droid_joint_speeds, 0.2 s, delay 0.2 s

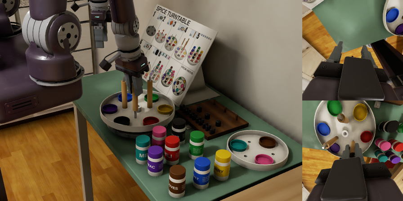R joints -15 3 56 109 -13 2 16, 342 -115 147, 16 4 -99, 21 -98 0, 17. L joints 1 19 28 106 0 27 -44, 411 197 201, 1 0 -100, -67 -74 0, 60. Torso joints 793. Base. Camera -275 -1000 704, 53 69 -48, 79 -61 0

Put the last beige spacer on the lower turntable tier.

[0.00, -0.01, 0.23, -0.22, -0.04, 0.00, 0.04, 1.00, 0.00, 0.00, 0.00, 0.00, 0.00, 0.00, 0.00, 0.37, 0.000, 0.000, 0.000, 0.00]
